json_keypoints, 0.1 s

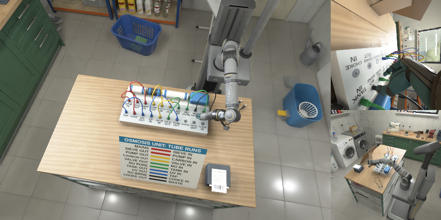R 523 -143 108, -52 -18 -83, 27 -96 4, 18, tips 12 18 104, 13 61 105, 6 36 62. Base. Camera 1065 -303 1191, -45 -4 -89, -14 99 2
{"arm": {"points": [586.2, -121.4, 207.9, 518.1, -124.8, 107.3, 528.3, -160.9, 108.7], "thumb": [12.1, 18.3, 104.2], "index": [12.9, 60.7, 105.1], "middle": [5.6, 36.2, 62.3]}, "base": [0.0, 0.0, 0.000]}

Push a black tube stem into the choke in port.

{"arm": {"points": [586.3, -68.2, 224.1, 528.6, -89.0, 119.2, 546.1, -122.4, 123.1], "thumb": [12.0, 18.3, 104.1], "index": [12.9, 60.9, 104.9], "middle": [5.6, 36.3, 61.8]}, "base": [0.0, 0.1, 0.000]}
